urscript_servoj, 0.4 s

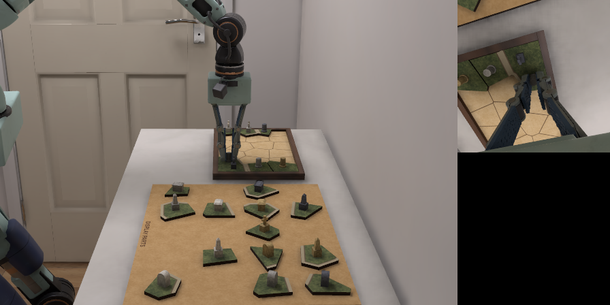R joints -28 49 -32 93 33 48 81, 565 50 42, 0 0 -100, -99 16 0, 12. Torso joints 367. Base. Camera 331 -1270 553, 16 92 -36, 99 -17 1
servoj([-0.4824, 0.8533, -0.5590, 1.6235, 0.5690, 0.8365, 1.4191])
rq_move(234)
set_torso([0.367])
set_base([0.000, 0.000, 0.0000])

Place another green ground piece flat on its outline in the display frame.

rq_move(206)
